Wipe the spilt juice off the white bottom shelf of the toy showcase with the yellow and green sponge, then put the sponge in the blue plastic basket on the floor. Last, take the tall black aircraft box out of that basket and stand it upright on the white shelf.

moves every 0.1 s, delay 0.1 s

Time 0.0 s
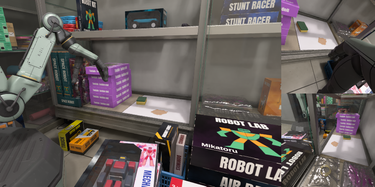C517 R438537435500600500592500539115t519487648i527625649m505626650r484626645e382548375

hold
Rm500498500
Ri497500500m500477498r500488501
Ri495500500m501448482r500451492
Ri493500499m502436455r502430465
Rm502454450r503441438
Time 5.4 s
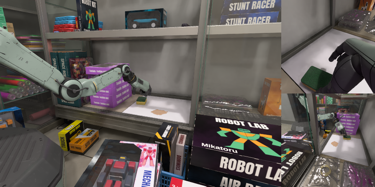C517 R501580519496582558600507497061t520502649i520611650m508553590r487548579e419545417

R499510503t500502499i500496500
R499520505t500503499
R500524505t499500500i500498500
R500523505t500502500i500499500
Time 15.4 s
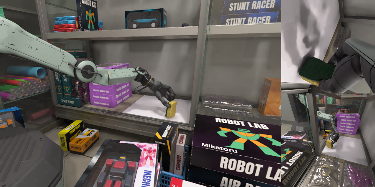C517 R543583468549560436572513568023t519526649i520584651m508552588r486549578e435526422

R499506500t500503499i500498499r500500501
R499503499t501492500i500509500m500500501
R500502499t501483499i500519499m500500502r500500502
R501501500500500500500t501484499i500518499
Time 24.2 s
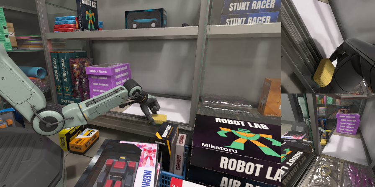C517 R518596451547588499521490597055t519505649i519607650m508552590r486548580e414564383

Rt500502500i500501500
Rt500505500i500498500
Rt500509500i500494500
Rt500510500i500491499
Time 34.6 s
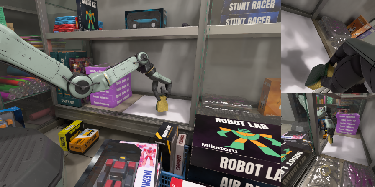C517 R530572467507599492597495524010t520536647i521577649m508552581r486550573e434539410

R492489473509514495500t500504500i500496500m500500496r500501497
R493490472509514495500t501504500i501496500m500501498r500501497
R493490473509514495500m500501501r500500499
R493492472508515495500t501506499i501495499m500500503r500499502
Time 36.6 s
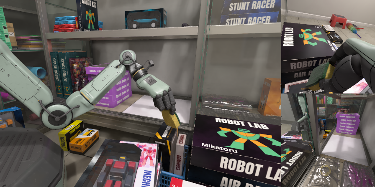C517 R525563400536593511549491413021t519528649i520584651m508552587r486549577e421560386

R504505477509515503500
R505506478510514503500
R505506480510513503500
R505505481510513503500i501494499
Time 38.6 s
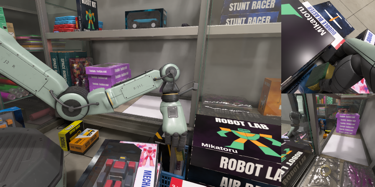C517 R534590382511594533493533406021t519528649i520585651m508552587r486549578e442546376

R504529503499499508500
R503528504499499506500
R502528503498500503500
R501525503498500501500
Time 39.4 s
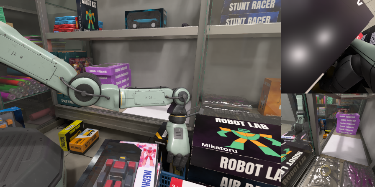C517 R536612384498595530489530405021t519528649i520585651m508552587r486549578e452535378

R500503500
hold
R500500500499500500500
hold
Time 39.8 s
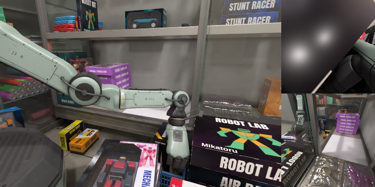C517 R536614385499595530489530405021t519528649i520585651m508552587r486549578e453534379

hold
hold
Rt500502499i500497499m500500501
Rt501493500i500506500m500500502r500500501
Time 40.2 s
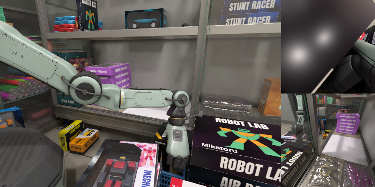C517 R536614385499596529489529405021t519528649i520585651m508552587r486549578e453534379

Rt501486499i500513499
Rt501487499i500513499
Rt500489499i500510499
Rt500495500i500505500
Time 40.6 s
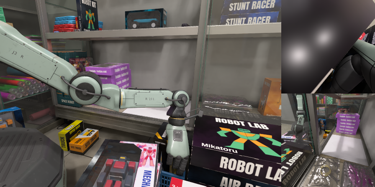C517 R536614385499596529489529405043t520514648i520599650m508552589r486549579e453534379

Rt500499500i500501500
Ri500499500
R500490499501500500500
R500477498501500499500i500499500
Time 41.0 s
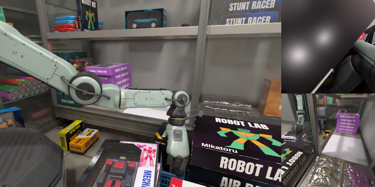C517 R535614385499595530489529405047t520511648i520601650m508552589r486549579e453534379

R499467496502500499500
R498464496502500499500
R498464498501500496500
R497468500501500492500
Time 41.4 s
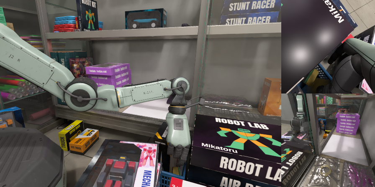C517 R535599383502595532490532406046t520511648i520601650m508552589r486549579e449538377

R496472501501500490500
R496476502500500487500
R495478503500500484500
R494480504499497484500
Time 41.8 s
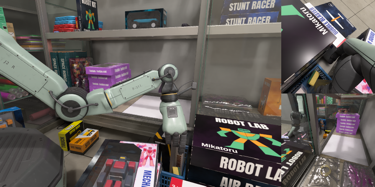C517 R534587384519593533496534406046t520511648i520601650m508552589r486549579e441547376

R494482505497492485500
R494486506495488488500
R493489507494486491500
R493491507494485492500
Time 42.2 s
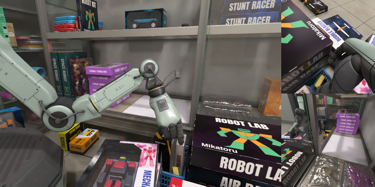C517 R532579386533589532516528405046t520511648i520601650m508552589r486549579e430556376

R494491506494485491500
R494491506494485491500
R494491506494485491500t500499500i500501500
R494493506495484491500t500495500i500505500
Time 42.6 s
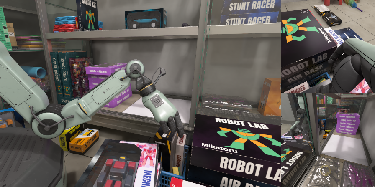C517 R529575388537587531540515410046t520511648i520601650m508552589r486549579e421562375

R494496505496484492500t500492500i500508500
R494500505497484492500t500490500i500510500
R494502504498484491500t500489500i500510500
R494503504499484491500t500489500i500511500
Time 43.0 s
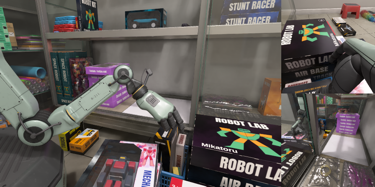C517 R527574391540585536563503422060t520502648i519611650m508552589r486549579e411567372

R494504504500484491500t500489500i500510499
R494504504500484491500t500491499i500508498
R495504504500484492500
R495504504500484492500
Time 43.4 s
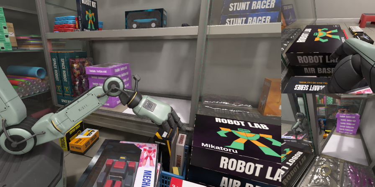C517 R524575393540580545580493440079t519489648i519620650m508552589r486549579e400571367

R495504504500485492500
R496503503500488494500t500499500
R498502502500492496500
R499502501500496498500
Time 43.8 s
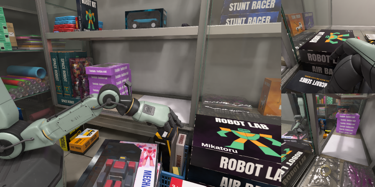C517 R523576395538576552589484458081t519487647i519620650m508552589r486549579e394573364

hold
hold
hold
Rm500500501
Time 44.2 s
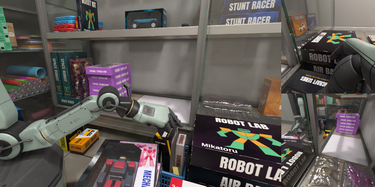C517 R522577395538576553590483460081t519487647i519620650m508552589r486549579e393573364

Ri502505499m499501514r500498506
Ri505505499m498514538r500501529
Ri507504499m497547554r498532559
Rm498563544r497563557
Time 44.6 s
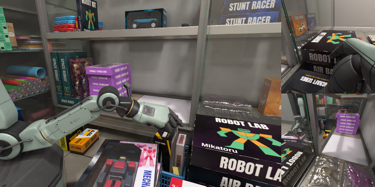C517 R522577395538576553590483460086t519487647i523625649m507558618r487547599e393573364

Rm499551520r497573532
Rm500528502r500547507
Rm500514499r501520499
Rr501507499
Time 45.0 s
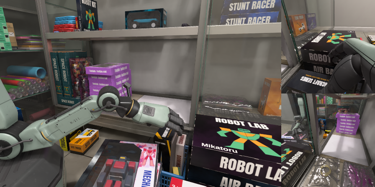C517 R522577395538576553590483460115t519487647i527625649m505619649r483622646e393573364

hold
R501505502t500503501i500496501m500497500r500498500
R503514506i500495502m500498501
R504523510t500507502i500492502m500497501r500492500
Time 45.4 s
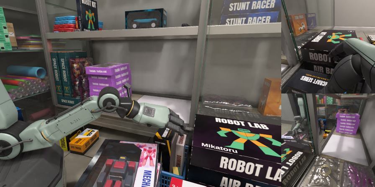C517 R523578396538576553590483460115t519488648i527623649m505623649r484624646e393573364

R505530511t500501500i500495500m500497500r500499500
R505530510t500503500m500496499r500497500
R504527508t500504500i500498499m500496500r500496500
R502524505t500505500m500495500r500496500
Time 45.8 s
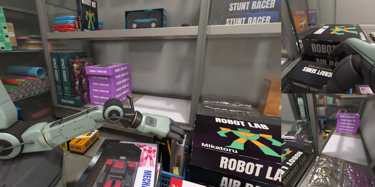C517 R525591401538576553590483460107t520493649i527617650m505619650r484620646e392573364

R501521504t500503501i500498501m500498501r500497500
R501514503t500509501i500494501m500496500
R501506501t500499500i501500500m500501500
R500501500t500504500i500498500m500498500
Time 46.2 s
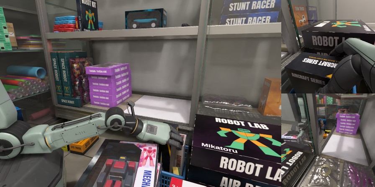C517 R526598402538576553590483460094t520500650i527612651m505615650r484616646e392573365

Rt500509501i500495501m500497500
Rt500499499i500499500r500498500
Rt500500499i500497499m500495500r500494500
Rt500501499i500496499m500493500r500491500
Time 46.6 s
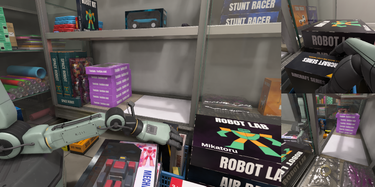C517 R526598402538576553590483460089t520503650i527610651m505612650r484615646e392573365

Rt500507500i500491500m500490500r500490500
Rt500510500i500490500m500489500r500489500
Rt500510500i500491500m500494500r500490500
Rt500497500i500501500m500495500r499495500
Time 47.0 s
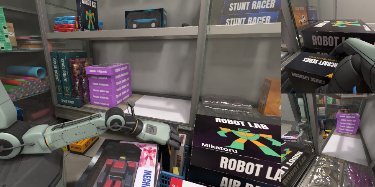C517 R526598402538576553590483460074t520508649i527601650m505600650r484601646e392573365

Rt500500499i500499500m500499500r499496500
Rt500508500i500496500m500498500
Rt501516499i500492499m500497499r500498500
Rt501517499i500491499r501497500
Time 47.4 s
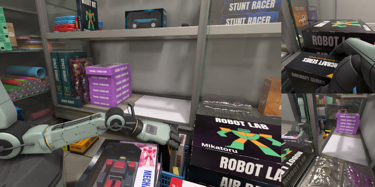C517 R526598402538576553590483460073t520508649i527601650m505599650r483597646e392573365

Rt500518499i500489499m500494499
Rm500493499
Rr500497499
hold
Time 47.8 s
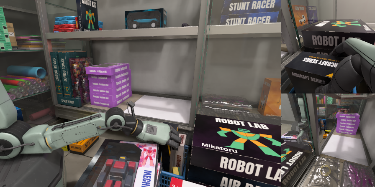C517 R526598402538576553590483460070t520510649i527600650m505598650r484596646e392573365

R500493500
R500482500
R500470500
R500461500
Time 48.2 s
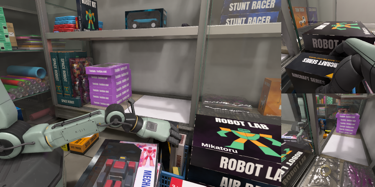C517 R526593402538576553590483460070t519509649i527599650m505598650r484596645e392573365

R501455500
R501452500
R500450500
R500449500
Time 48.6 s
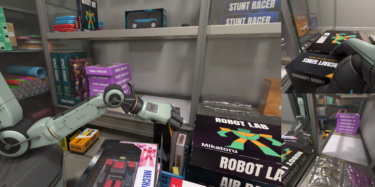C517 R526574402538576553590483460070t519509649i527599650m505598650r484596645e397572366

R500449501
R501449503
R503452510
R506457521
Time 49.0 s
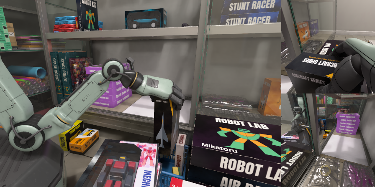C517 R526551403538576553590483460070t519509649i527599650m505598650r484596645e407569368

R509468534500499500500
R511482543
R512493547
R512497549501499499500
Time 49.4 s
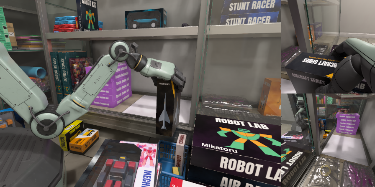C517 R530540419537576553590483460070t519509649i527599650m505598650r484596645e419563376

R512499549
R512501549
R513501549500499500500
R513501549
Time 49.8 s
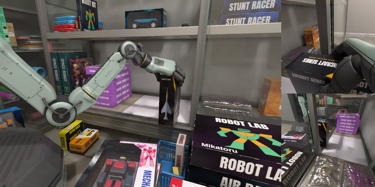C517 R536540441537576554591483461070t519509649i527599650m505598650r484596645e424557386

R512500548
R512500548501499499500
R512500547t502518499m500495500
R511501545
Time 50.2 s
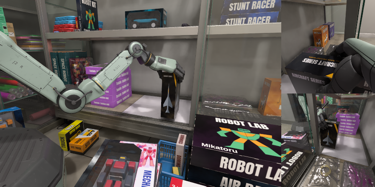C517 R541540463536576554591483463070t519509649i527599650m505598650r484596645e429550398

R509505535
R506512520
R503513508
R500507502500499500500
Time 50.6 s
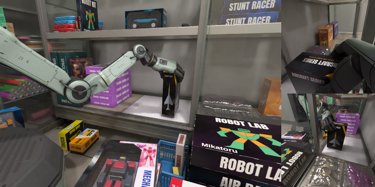C517 R545544476536576554591483463070t520509649i527599650m505597650r484596645e432543406

hold
hold
hold
R500501500
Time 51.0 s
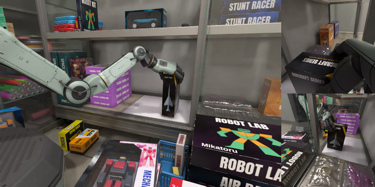C517 R544545477536576555592483463070t520509649i527599650m505597650r484596645e432543406

R500502500t500518499m501495499
R500504500
R500504500
R500504499
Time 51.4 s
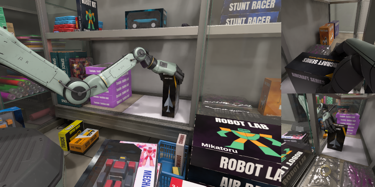C517 R545546477536576555592483464070t520509649i527599650m506597650r484596645e432544405

R500505499
R500505500
R500499500
hold
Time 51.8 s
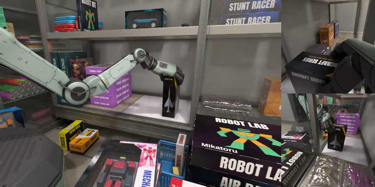C517 R545547476536575555592483464070t521509649i527600650m506598650r484596645e431544405

hold
hold
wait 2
R500501501t499513500i500493500m500496500r500499500
Rt500504500i500498500m500499500
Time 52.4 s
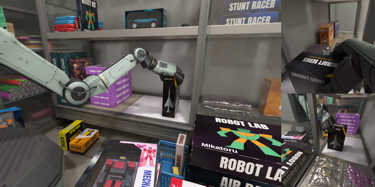C517 R545547476536576555592483463070t520509649i527599650m506598650r484596645e431544405

R500500500t500499500i500501500m500501500r500501500
hold
Ri500501500m500501500r500501500
Rt500499500i500501500m500501500r500501500
Rt500497500i500503500m500504500r500504500
Rt500493500i500508500m500509500r500509500
Rt499492500i500510500m500512500r500514500
